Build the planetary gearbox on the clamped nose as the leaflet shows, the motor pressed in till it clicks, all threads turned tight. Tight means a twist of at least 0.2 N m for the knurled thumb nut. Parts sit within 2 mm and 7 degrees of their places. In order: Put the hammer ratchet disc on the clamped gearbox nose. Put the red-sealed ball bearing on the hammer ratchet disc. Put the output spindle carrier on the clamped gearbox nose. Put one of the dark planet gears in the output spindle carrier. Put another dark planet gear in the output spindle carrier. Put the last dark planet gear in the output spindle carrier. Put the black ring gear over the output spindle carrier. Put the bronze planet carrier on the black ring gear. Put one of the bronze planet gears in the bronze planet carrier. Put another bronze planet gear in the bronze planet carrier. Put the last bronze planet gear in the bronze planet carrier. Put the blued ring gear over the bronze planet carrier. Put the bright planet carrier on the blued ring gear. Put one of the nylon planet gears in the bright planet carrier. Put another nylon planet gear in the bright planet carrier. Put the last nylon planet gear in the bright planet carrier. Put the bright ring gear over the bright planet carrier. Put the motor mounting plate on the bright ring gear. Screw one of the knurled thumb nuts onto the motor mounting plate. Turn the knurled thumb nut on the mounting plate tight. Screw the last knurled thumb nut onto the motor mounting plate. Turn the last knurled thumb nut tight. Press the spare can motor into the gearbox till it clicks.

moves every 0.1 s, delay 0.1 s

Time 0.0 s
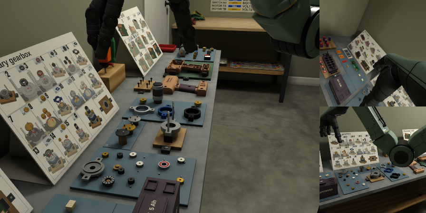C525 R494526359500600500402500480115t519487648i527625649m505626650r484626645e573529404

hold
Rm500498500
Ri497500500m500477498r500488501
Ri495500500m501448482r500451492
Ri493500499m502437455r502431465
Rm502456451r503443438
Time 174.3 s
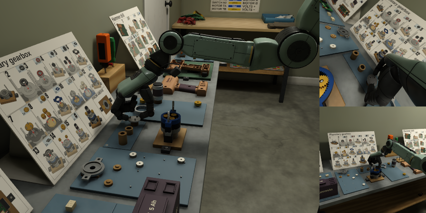C525 R479606454500600500402500480018t522529629i523581630m508552590r487548580e592548449

Rt500501499i500497499m500500499r500500499
Rt501505498i501495498m500500496r500500496
Rt501507497i501493497
R500495500m500500496r500500496
R500489500t500508497i501490496m500500496r500500497
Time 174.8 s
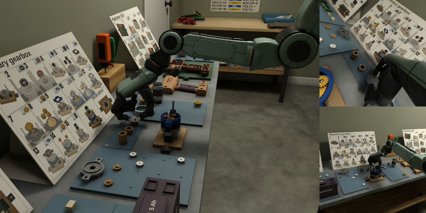C525 R479606454500600500402500480018t523530629i523581631m508552586r487549576e592548449

R500487500i502490496m500500496r500500497
R500489500m500500496r500500497
R500493500m500500496r500501497
hold
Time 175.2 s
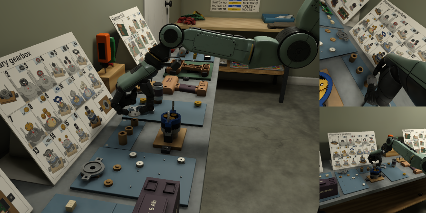C525 R479601454500600500402500480018t522530629i523581631m508553581r487549572e592548449

Rm500500497r500501497
hold
R501497499m500501498r500501498
R506486496
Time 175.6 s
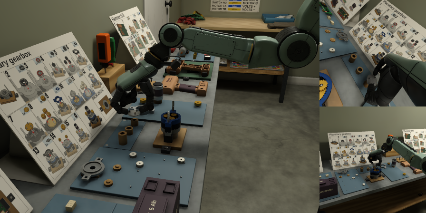C525 R479601454500600500402500480018t522530629i523581631m508553577r487550569e592548449

R512474491m500501499r500502499
R521471485
R528472479499500499500
R534478475
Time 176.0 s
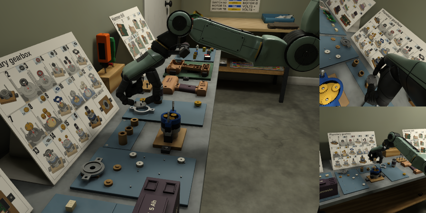C525 R488589448500600499402499480018t522530629i523581631m508554576r487552568e599551447

R536484473499499500500
R537494474
R535502475498500499500
R525511482
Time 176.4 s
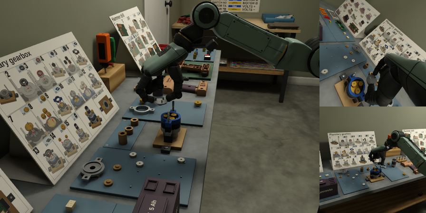C525 R503585436499600498402499480018t522530629i523581631m508554576r487552568e614555443

R513516491
R504513496
R501505499
hold
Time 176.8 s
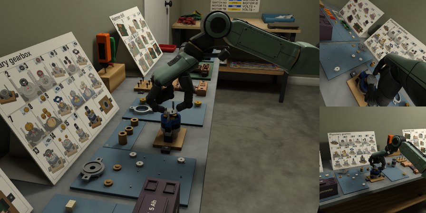C525 R506590433500600497402499480018t522530629i523581631m508554576r487552568e618555443

hold
R500501500
R499503500
R499504500
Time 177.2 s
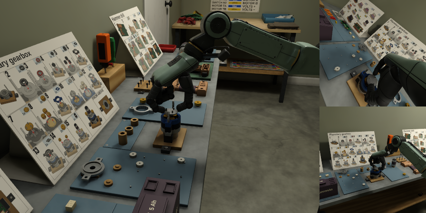C525 R506591433500600497402499480018t522530629i523581631m508554576r487552568e618555443

R500504500
R501503500
hold
hold
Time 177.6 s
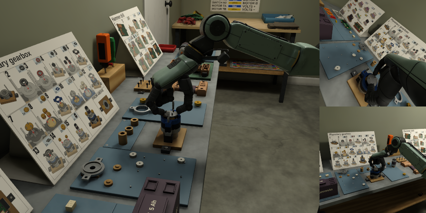C525 R507592433500600497402499480018t522530629i523581631m508554576r487552568e619555443

hold
R500502500
R500503500
R500503500
R500501500
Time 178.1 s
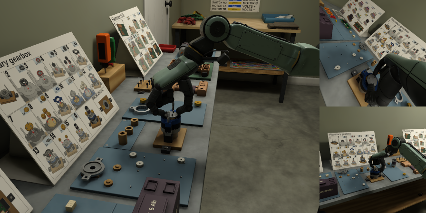C525 R507593433500600497402499480018t522530629i523581631m508554576r487552568e619555443

hold
hold
Rt500504498i500495498
Rt500500499i500499500
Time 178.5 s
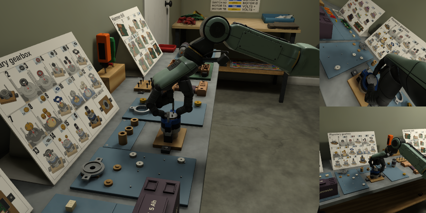C525 R507593433500600497402499480018t522530629i523581631m508554576r487552568e619555443

Rt500499500i500501500
hold
Rt500498501i500502500
Rt500496500i499505500m500499505r500498505
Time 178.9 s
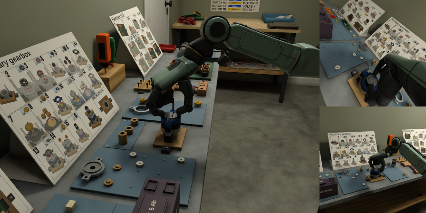C525 R507593433500600497402499480020t522529629i523581631m508554576r487552568e619555443

Rt500498500m500498509r500497508
Rt500499499m500498509r500497508
Rm500500507r500499506
Rm500501505r500500504
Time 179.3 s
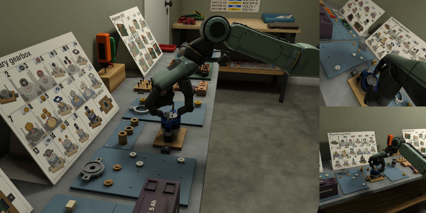C525 R507593433500600497402499480023t522526629i522586631m508552585r487549576e619555443

hold
hold
R501486495t500504500i500496500m500500501
R503474488500502501500t500505500i501495500
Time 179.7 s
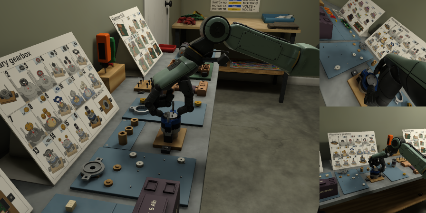C525 R507592433500600497402499480024t522526629i522586631m508553589r487549579e619555443

R505481474501504501500i501495500
R508497460501506501500i501495500
R508511455501506502500t500502500
R508520457501506503500t500502500
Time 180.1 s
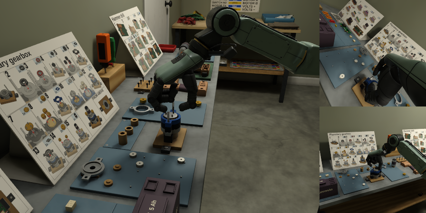C525 R509587420498600498401497487015t522531629i523579631m508553590r487549579e621556441

R508527462500506502500
R507530467500505502500i500497499m500500499
R505528476500503501500i499500500m499500500
R503523486499502501500t500501500i500501500m499500500
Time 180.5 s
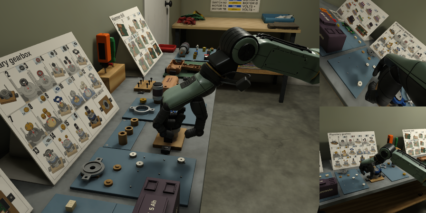C525 R512598404495600500400495495012t522533629i524577630m508552589r487549579e624556440

R501513494m500500501
hold
hold
R500506500
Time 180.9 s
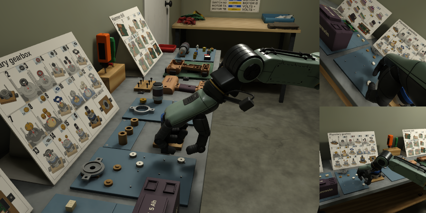C525 R512603402494600499400494496012t522534629i524578631m508552590r487549579e625556440

R500513500
R500513500
R500510500
hold
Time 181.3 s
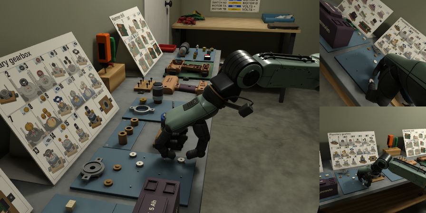C525 R512608402494600499400494496012t522534629i524578631m508552590r487549579e625556440

hold
R500500500
hold
Rt500502500i500498500
Rt500505500i500495500
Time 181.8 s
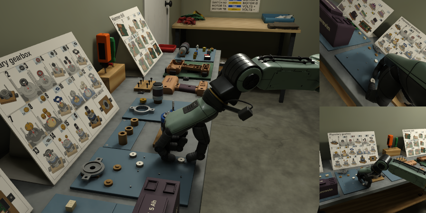C525 R512609402494600499400494496011t522535629i524578631m508552590r487549579e625556440

Ri500495500
Ri500495500
Ri501495500
Rt500501500i501495500
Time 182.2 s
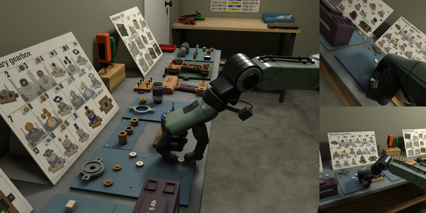C525 R512609402494600499400494496003t522539629i524572631m508552590r487549579e625556440

Rt500502500i501495500
Rt500503500i500495500
Rt500500499i500498499m500500499
Rt501503498i501497497m500500497r500500498
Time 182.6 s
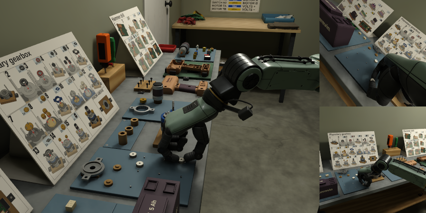C525 R512609402494600499400494496002t522540629i524569632m508552590r487549579e625556440

R500499500t501504497i501496496m500499496r500500496
R500490500t501506498i501495498m500500496
R500483500m500500496r500500497
R500487500m500500496r500500497
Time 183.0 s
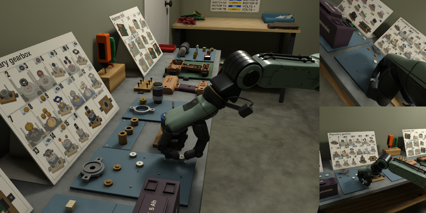C525 R512605402494600499400494496002t522540629i525569631m508552585r487549575e625556440

Rm500500496r500500497
Rm500500496r500501497
R500500500m500500496r500501497
R500497501
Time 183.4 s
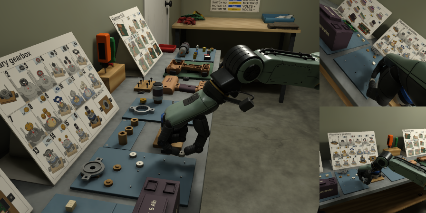C525 R512604402494600499400494496002t522540629i525569632m508552579r487550571e625556440

R499484504m500501497r500501497
R497469510500502500500
R494462521500504500500
R491464531500505499500
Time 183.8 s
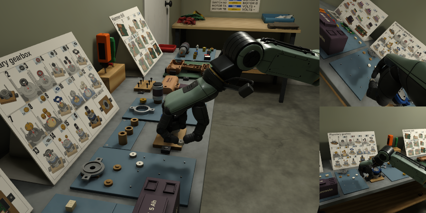C525 R511592407493600499400493499002t522540629i525569632m508553576r487551568e624556440

R489468538500506499500m500501499r500501499
R487474542500507500500
R487486545500507500500
R488499544501507499500
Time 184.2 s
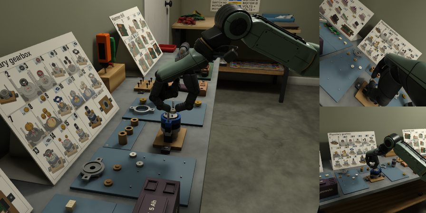C525 R506582425494600499401494509003t522540629i525569632m508554576r487552567e620555441

R492513531501505499500
R495520515
R498516505501501501500
hold
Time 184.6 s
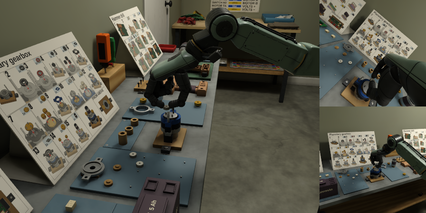C525 R503588434495600500401495513003t522540629i525569632m508554576r487552567e619555441

hold
hold
R500501500
R500503500
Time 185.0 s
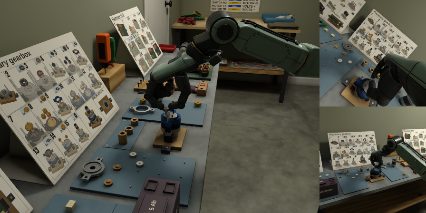C525 R503588434494600500401494514003t522540629i525569632m508554576r487552567e620555441

R500504500
R500504500
hold
R500501500
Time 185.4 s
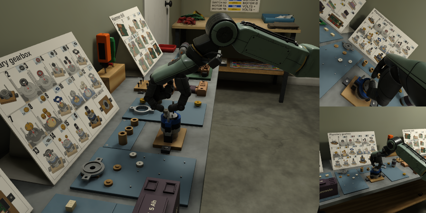C525 R503589433494600500401494513003t522540629i525569632m508554576r487552567e620555441

hold
hold
R500502500
R501504500
hold
